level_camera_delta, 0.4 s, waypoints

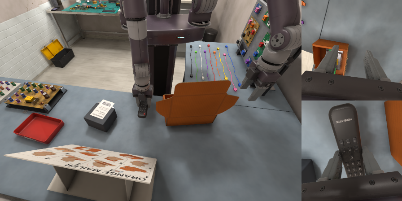R -45 574 483, 0 100 -2, 99 0 -12, 45. L 397 419 413, 0 100 1, 6 1 -100, 58. Base. Camera 659, -1 75 66, 100 2 0

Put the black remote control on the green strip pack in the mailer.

R500481501501500500494 L501500500500500500500 B500500500
